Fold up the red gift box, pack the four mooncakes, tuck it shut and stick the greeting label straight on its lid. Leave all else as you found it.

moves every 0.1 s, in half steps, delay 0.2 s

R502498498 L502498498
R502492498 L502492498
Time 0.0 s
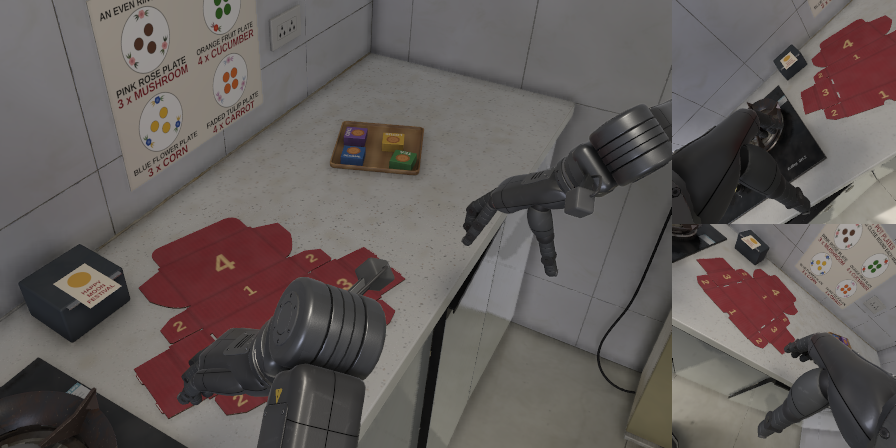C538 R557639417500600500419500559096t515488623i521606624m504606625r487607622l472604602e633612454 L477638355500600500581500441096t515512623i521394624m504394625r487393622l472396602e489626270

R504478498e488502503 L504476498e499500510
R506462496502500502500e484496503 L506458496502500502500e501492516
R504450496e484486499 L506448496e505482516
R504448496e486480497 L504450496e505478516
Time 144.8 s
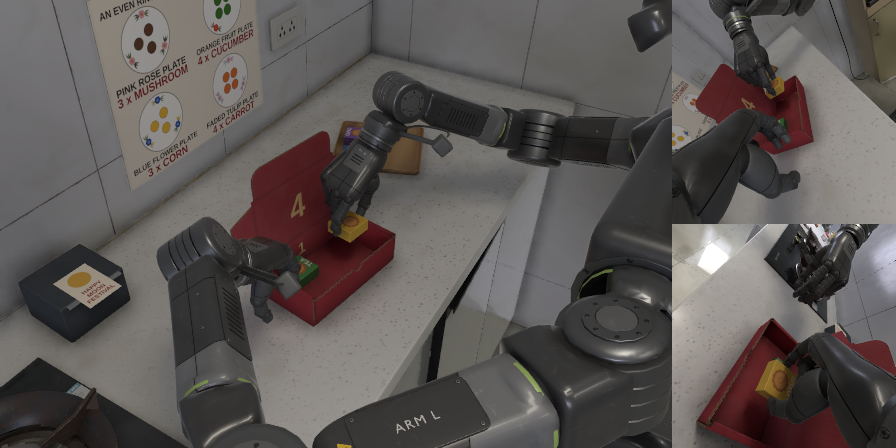C538 R503663463488599512435501424029t515516624i515575625m507545563r490543556l478542551e591645502 L478661417506599512457514411039t515481624i524426625m506426625r490460566l479461560e484618317

R470530464
R489516483
R500502496t500512498
hold
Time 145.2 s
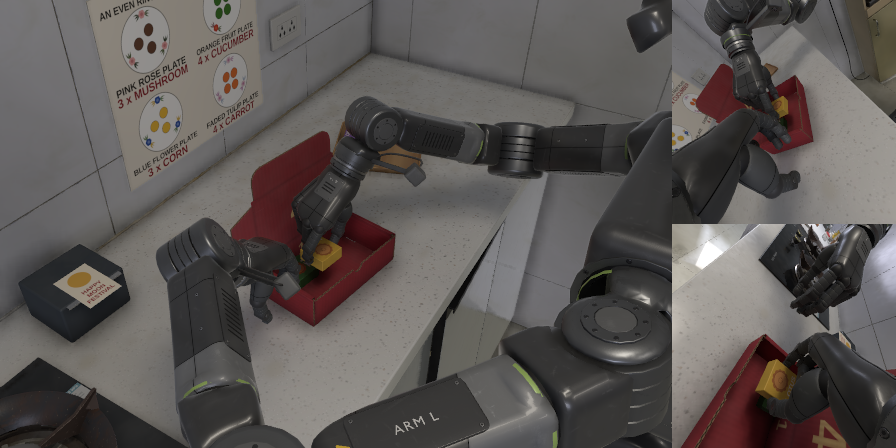C538 R493668452487598512435501424029t515516624i515575625m507545563r490543556l478542551e580647494 L478661417506599512457514411039t515481624i524426625m506426625r490460566l479461560e484618317

hold
R502520502500498500500
R504542500500496500500
R508554496500496500500
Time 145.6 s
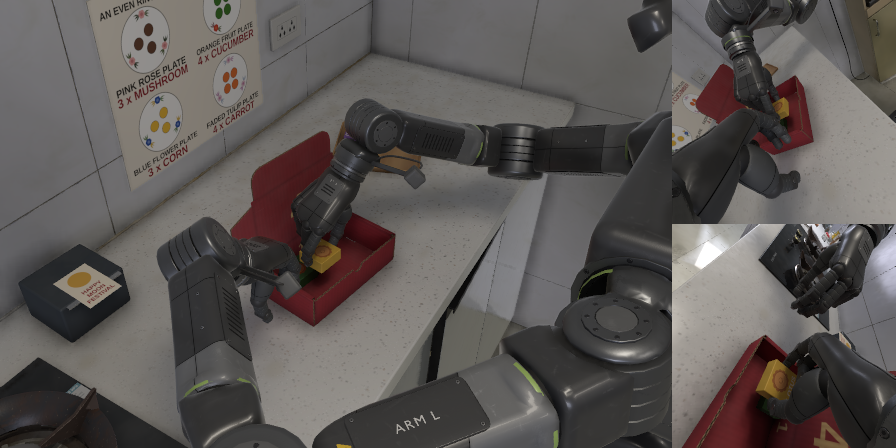C538 R493670452487598512435501424029t514516624i515575625m507545563r490543556l478542551e580648494 L478661417506599512457514411039t515481624i524426625m506426625r490460566l479461560e484618317

R510550495
R508548494
R504542498
R498530506
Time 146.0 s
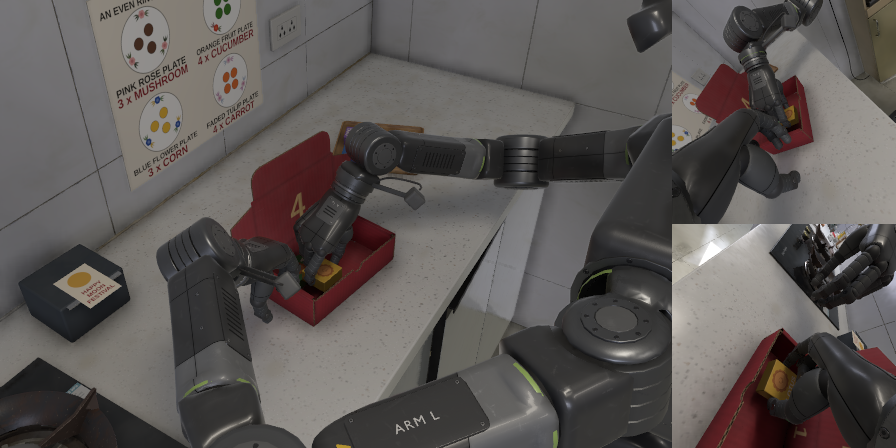C538 R494681451487598512436501423029t514516624i515575625m507545563r490543556l478542551e583653492 L478661417506599512457514411039t515481624i524426625m506426625r490460566l479461560e484618317

R493516510
R494504506
hold
hold
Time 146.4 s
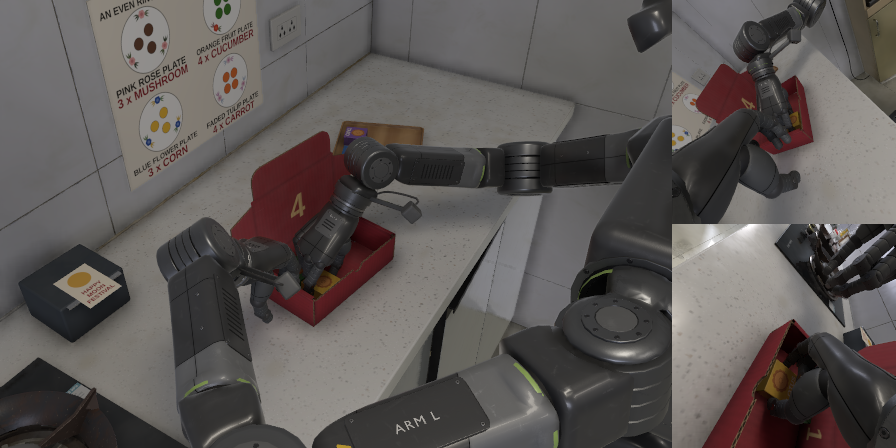C538 R493686452487598512436501423029t514516624i515575625m507545563r490543556l478542551e584655491 L478661417506599512457514411039t515481624i524426625m506426625r490460566l479461560e484618317

hold
Rt500506499i501494499
Rt501500500i500499500
Rt500499500i500501500
Rt500499500i500502500
Rt500498500i500502500
Rt500497500i500503500
Rt500492500i500508500m500499504r500500503l500499503
Rt500492500i500510500m500500506r500499504
Rm500500506r500498507l501498506
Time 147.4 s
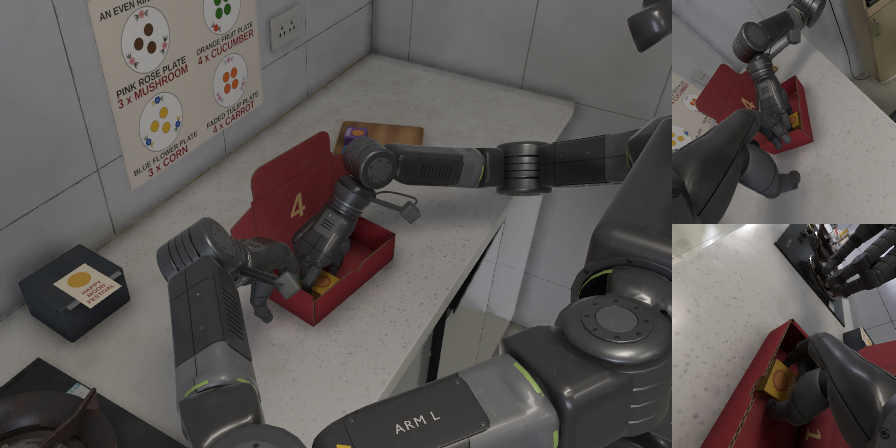C538 R493686452487598512436501423034t515513624i515578625m507545563r490543556l478542551e583655491 L478661417506599512457514411039t515481624i524426625m506426625r490460566l479461560e484618317

Rm500500506
Rm500499505r500501503l500500503
Rr500500502l500500502
Rr500500502
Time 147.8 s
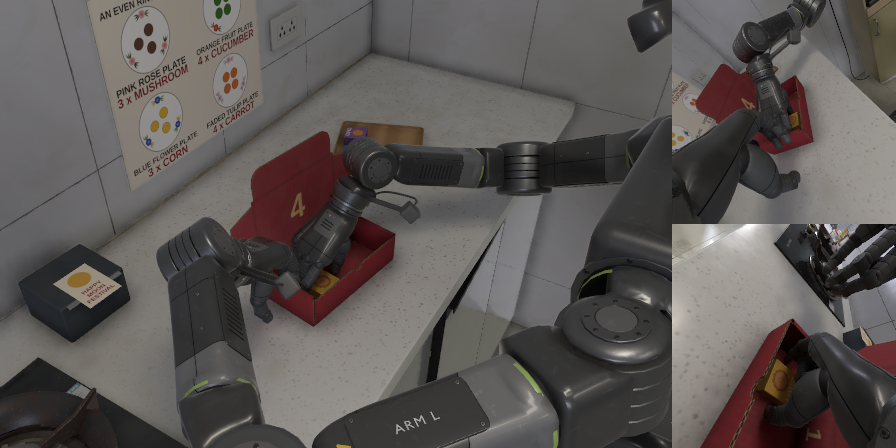C538 R493686452487598512436501423046t515505624i515588625m507544571r490541563l479539557e583655491 L478661417506599512457514411039t515481624i524426625m506426625r490460566l479461560e484618317

Rm500500501r500499502
R502490502l501500501
R502476502r500499501
R504448500
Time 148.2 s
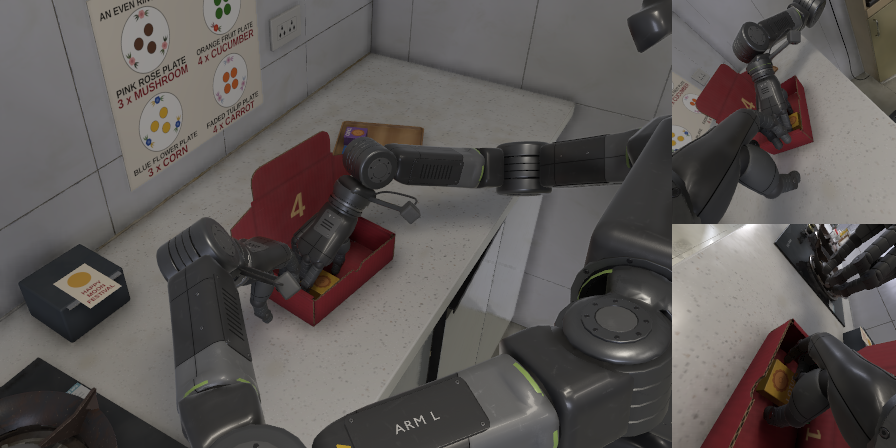C538 R493685452487598512436501423046t515505624i515588625m507544574r490541565l478539559e583655491 L478661417506599512457514411039t515481624i524426625m506426625r490460566l479461560e484618317

R504416500
R515404515
R538420536
R558448562
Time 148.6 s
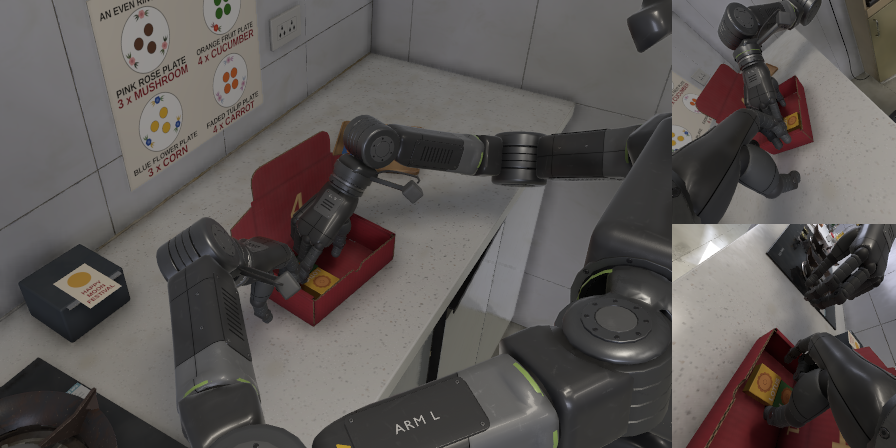C538 R494671453487598512436501423046t515505624i515588625m507544574r490540566l479539559e581649494 L478661417506599512457514411039t515481624i524426625m506426625r490460566l479461560e484618317

R574472576
R579486583
R581490585e588490543
R577488585502504500500e588486539
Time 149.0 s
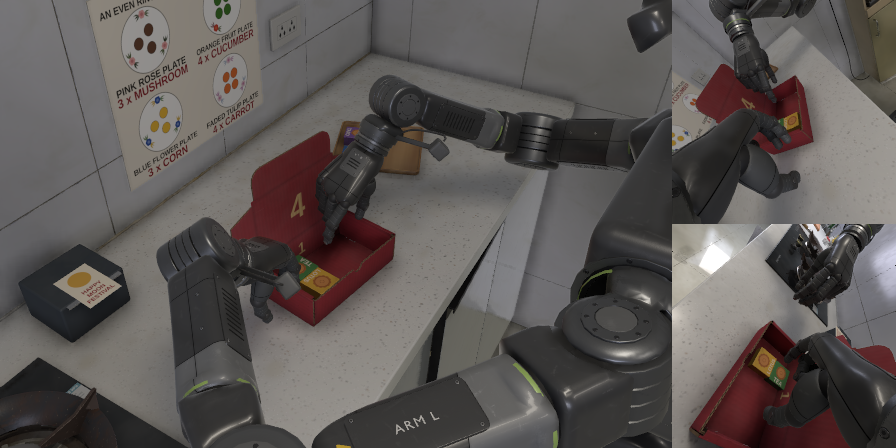C538 R507664468487598512436500423046t515505624i515588625m507544574r490540566l479539559e594646503 L478661417506599512457514411039t515481624i524426625m506426625r490460566l479461560e484618317

R575488587504510500500e590484533
R569488586508518502500
R563486586512528505500
R553488587514534505500
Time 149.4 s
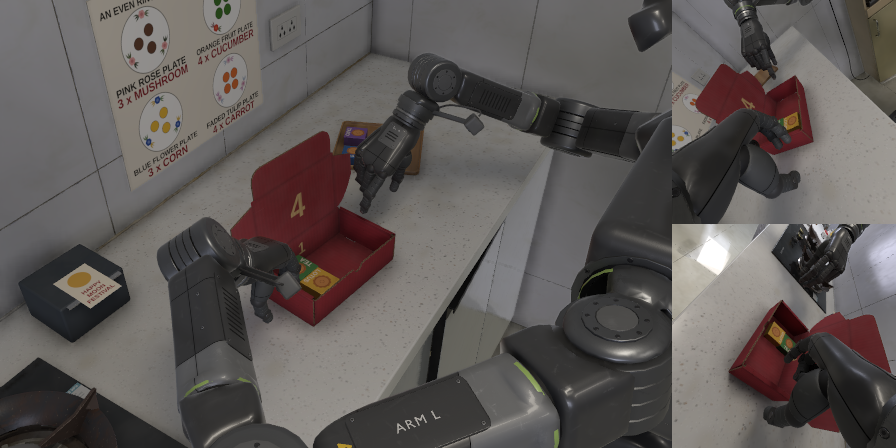C538 R521662483486598514433501426046t515505624i515588625m507544574r490540566l479539559e608644509 L478661417506599512457514411039t515481624i524426625m506426625r490460566l479461560e484618317

R541490587514534503500
R525492588514536505500
R507496591516536505500
R490498596516536505500
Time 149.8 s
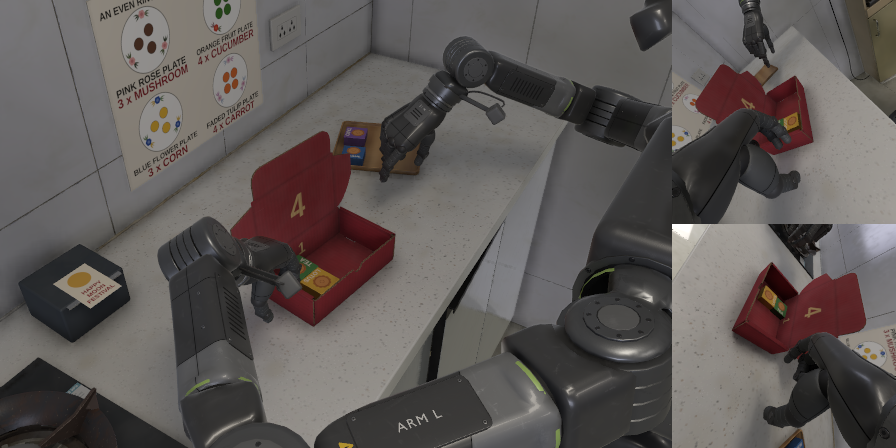C538 R531659502488596526417505444046t515505624i515588625m507544574r490540566l479539559e625640512 L478661417506599512457514411039t515481624i524426625m506426625r490460566l479461560e484618317

R476500599516536505500
R470502600516536505500
R466504600518536505500
R466504600518534505500
